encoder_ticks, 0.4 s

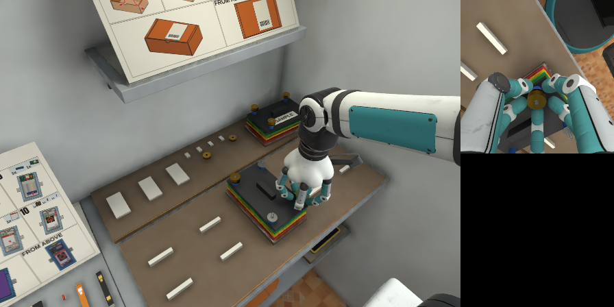R joints 11 -10 127 0 63 -99, 407 -65 105, 0 0 -100, 3 100 0, 31, tips 0 -23 146, 22 -7 146, 14 19 146, -13 19 146, -22 -7 146. Torso joints 534. Base. Camera 186 309 648, 57 -42 -70, -60 -80 -1
2170,1929,3498,2049,2764,922,31,0,-23,146,22,-7,146,14,19,146,-13,19,146,-22,-7,146,534,0,0,2048

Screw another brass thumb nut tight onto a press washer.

2171,1931,3496,2049,2765,371,28,0,-20,146,19,-6,146,12,17,146,-12,17,146,-19,-6,146,534,0,0,2048
